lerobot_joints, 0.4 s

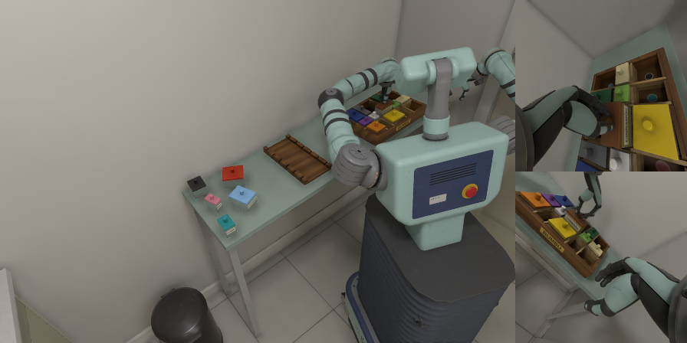R joints 28 66 23 122 117 -118 50, 461 -359 142, 0 0 -100, 92 39 0, 36, tips 13 15 104, 20 64 106, 5 63 106. L joints 110 20 -73 71 95 -86 78, 583 -123 110, -8 6 -99, -90 42 10, 7, tips 12 -28 105, 21 -46 105, 5 -48 104. Torso joints 152. Base. Camera -601 577 978, 73 -7 -68, -21 -97 -13
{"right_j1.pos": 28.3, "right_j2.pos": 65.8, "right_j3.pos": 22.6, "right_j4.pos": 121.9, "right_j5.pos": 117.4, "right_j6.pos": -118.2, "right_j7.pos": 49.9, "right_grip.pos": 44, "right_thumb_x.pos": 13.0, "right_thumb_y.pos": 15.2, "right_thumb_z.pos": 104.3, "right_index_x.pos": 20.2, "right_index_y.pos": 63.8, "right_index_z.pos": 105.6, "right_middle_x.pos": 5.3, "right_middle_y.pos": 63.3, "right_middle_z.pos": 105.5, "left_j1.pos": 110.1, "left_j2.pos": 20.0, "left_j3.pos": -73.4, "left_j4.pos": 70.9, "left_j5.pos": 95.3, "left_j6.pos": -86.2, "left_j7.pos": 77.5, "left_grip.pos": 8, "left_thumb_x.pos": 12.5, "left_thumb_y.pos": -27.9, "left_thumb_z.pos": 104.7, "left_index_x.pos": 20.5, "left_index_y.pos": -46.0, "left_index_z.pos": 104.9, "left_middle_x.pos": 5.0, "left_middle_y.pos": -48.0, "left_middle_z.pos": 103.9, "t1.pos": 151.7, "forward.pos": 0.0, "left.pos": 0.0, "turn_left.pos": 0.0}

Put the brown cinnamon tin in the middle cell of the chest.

{"right_j1.pos": 28.2, "right_j2.pos": 65.8, "right_j3.pos": 22.7, "right_j4.pos": 121.9, "right_j5.pos": 117.5, "right_j6.pos": -118.2, "right_j7.pos": 49.8, "right_grip.pos": 44, "right_thumb_x.pos": 13.1, "right_thumb_y.pos": 15.7, "right_thumb_z.pos": 104.3, "right_index_x.pos": 20.2, "right_index_y.pos": 63.9, "right_index_z.pos": 104.9, "right_middle_x.pos": 5.3, "right_middle_y.pos": 63.5, "right_middle_z.pos": 105.6, "left_j1.pos": 109.8, "left_j2.pos": 19.9, "left_j3.pos": -73.5, "left_j4.pos": 70.9, "left_j5.pos": 94.8, "left_j6.pos": -85.8, "left_j7.pos": 77.5, "left_grip.pos": 0, "left_thumb_x.pos": 16.5, "left_thumb_y.pos": -40.9, "left_thumb_z.pos": 100.7, "left_index_x.pos": 18.2, "left_index_y.pos": -37.7, "left_index_z.pos": 101.5, "left_middle_x.pos": 4.6, "left_middle_y.pos": -45.2, "left_middle_z.pos": 102.3, "t1.pos": 151.7, "forward.pos": -0.1, "left.pos": 0.0, "turn_left.pos": 0.0}
